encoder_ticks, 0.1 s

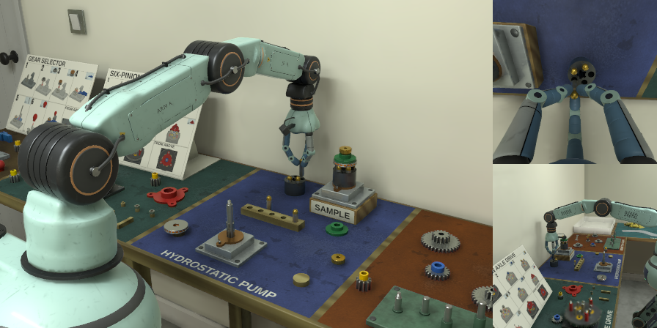R joints 0 63 37 0 72 -63, 684 -6 93, 1 0 -100, 46 89 0, 8, tips 0 -12 146, 10 6 147, -10 6 146. Torso joints 283. Base. Camera -508 -736 657, 73 57 -38, 60 -80 -3
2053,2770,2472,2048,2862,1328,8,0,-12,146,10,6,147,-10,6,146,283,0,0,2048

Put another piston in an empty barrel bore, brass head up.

2054,2776,2474,2048,2854,1328,0,0,-2,141,-3,-3,138,4,-1,138,283,0,0,2048
